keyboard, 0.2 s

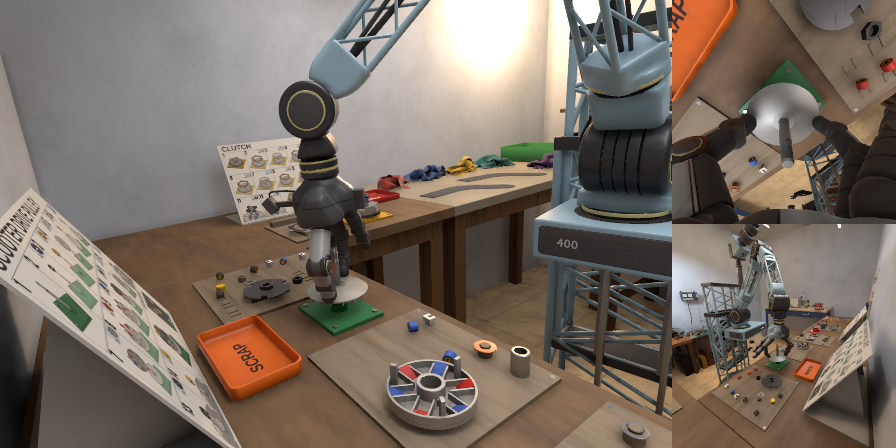R -23 262 628, 5 100 5, 24 -6 97, 75, tips 0 -48 170, 30 125 157, 0 50 178, -30 125 157. Base. Camera 321, -2 26 97, 100 9 0

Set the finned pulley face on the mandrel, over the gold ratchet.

> z2 thumb 0 -5 2 middle 0 10 1
